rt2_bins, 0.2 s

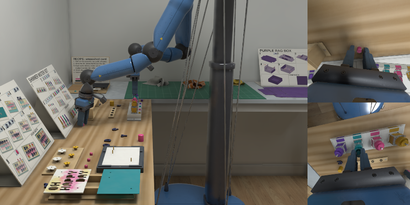R 334 -44 114, 1 0 -100, -1 100 0, 14. L 575 222 18, 16 -5 -99, 33 94 0, 27. Base. Camera 250 1959 536, -1 -97 -23, -100 1 1

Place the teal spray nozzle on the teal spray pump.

0 128 128 125 128 128 128 238 128 128 128 128 128 128 181 128 128 128
